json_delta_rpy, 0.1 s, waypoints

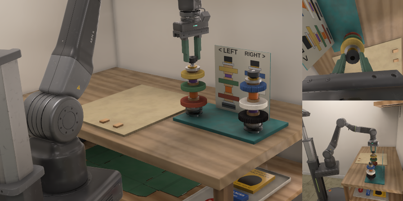R 604 -192 217, 1 0 -100, -82 57 -1, 34. Base. Camera -926 -705 617, 87 38 -32, 38 -92 -6

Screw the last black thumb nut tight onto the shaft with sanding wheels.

{"arm": {"position": {"x": 0.4, "y": -0.2, "z": -3.9}, "rotation": {"roll": 0.1, "pitch": 0.1, "yaw": -0.8}, "grip": 0.22}, "base": {"forward": 0.0, "left": 0.1, "turn_left": 0.1}}
